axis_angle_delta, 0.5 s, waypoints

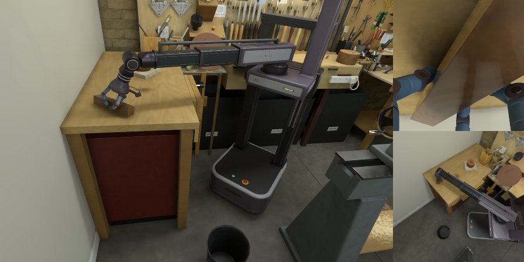R 824 -515 931, 30 -34 -89, 95 14 26, 38, tips 0 -38 147, 14 16 143, -15 16 143. Camera 1399 348 1473, -70 -44 -57, -58 82 7

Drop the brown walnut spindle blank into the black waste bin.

position: 0.0 0.0 5.1; rotation: -0.77 -0.64 0.02 1.0; gripper: 2.2; thumb: 0.0 2.2 -0.7; index: -0.7 -1.2 -0.5; middle: 0.7 -1.2 -0.5
